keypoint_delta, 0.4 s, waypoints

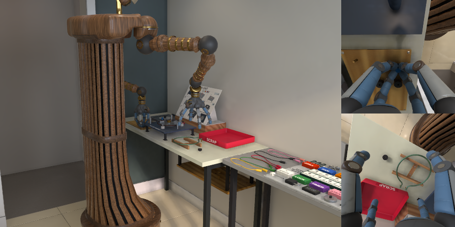R 166 609 2408, 0 100 0, -23 0 97, 195, tips 0 -109 179, 110 0 179, 0 110 179, -110 0 179. L -235 761 2929, 0 100 0, -23 0 -97, 11, tips 0 15 178, 15 0 179, 0 -16 179, -16 0 179. Base. Camera 789, 0 22 98, 100 0 0

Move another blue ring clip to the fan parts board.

R500500500t500499500i500500500m500500500r500500500 L500500500497500485504500514t500509500i510500500m500491500r492500500 B500500500
